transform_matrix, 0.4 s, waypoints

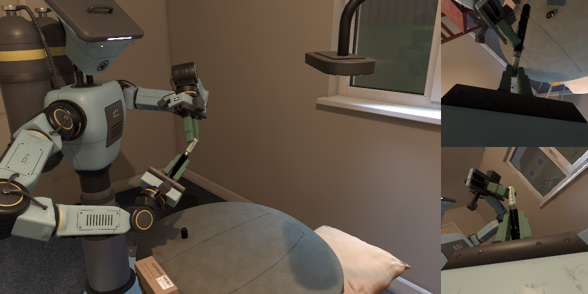R 376 -204 250, 39 81 45, 85 -13 -50, 17. L 406 -178 309, 18 -59 -79, 44 77 -47, 13. Camera 609 -1131 610, -12 94 -32, 99 12 -3
right matrix: 0.346 0.853 0.390 0.376 -0.577 -0.135 0.806 -0.204 0.740 -0.504 0.446 0.250; gripper: 0.017
left matrix: -0.882 0.437 0.178 0.406 0.262 0.766 -0.587 -0.178 -0.393 -0.471 -0.790 0.309; gripper: 0.013

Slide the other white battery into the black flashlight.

right matrix: 0.346 0.853 0.390 0.376 -0.578 -0.134 0.805 -0.204 0.739 -0.504 0.447 0.250; gripper: 0.000
left matrix: -0.872 0.436 0.224 0.402 0.230 0.768 -0.597 -0.177 -0.433 -0.469 -0.770 0.308; gripper: 0.000
